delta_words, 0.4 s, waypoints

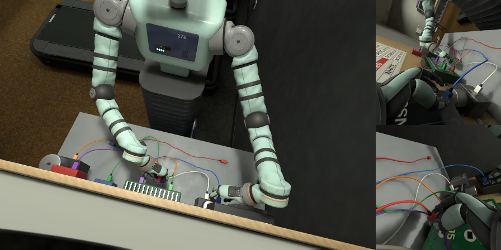R -48 861 130, -7 95 -31, 97 0 -23, 10, tips 14 28 105, 20 51 106, 4 50 105. L 177 702 38, -11 95 -28, 96 3 -26, 25, tips 14 -21 104, 22 -58 105, 2 -58 105. Base. Camera 960, 8 91 41, 100 -9 0

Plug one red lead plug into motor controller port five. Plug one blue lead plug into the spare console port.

R right 4 up 1 away 18 tipnear 1 close 10t502526489i498486495m501488495 L right 15 up 31 away 60 tipnear 4 ccw 13 open 1t500501500i498500500m503499500 B500500500
